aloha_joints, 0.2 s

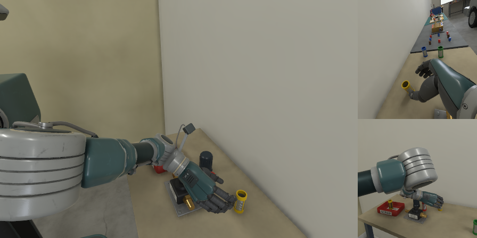R joints 104 41 -129 101 -147 80 6, 669 -259 108, 80 4 -60, 5 -100 0, 52, tips 15 13 124, 21 81 125, 4 80 125, -13 81 121, -28 83 109. Torso joints 687. Base. Camera 455 -589 535, 21 86 -46, 97 -24 -1
[1.809, 0.709, -2.247, 1.761, -2.561, 1.401, 0.097, 0.54, 0.015, 0.013, 0.124, 0.021, 0.081, 0.125, 0.004, 0.080, 0.125, -0.013, 0.081, 0.121, -0.028, 0.083, 0.109, 0.687, 0.000, 0.000, 0.000]

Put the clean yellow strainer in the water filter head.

[1.790, 0.692, -2.244, 1.725, -2.564, 1.384, 0.097, 0.53, 0.015, 0.015, 0.124, 0.021, 0.080, 0.125, 0.004, 0.080, 0.125, -0.013, 0.078, 0.121, -0.028, 0.080, 0.109, 0.687, 0.000, 0.000, 0.000]
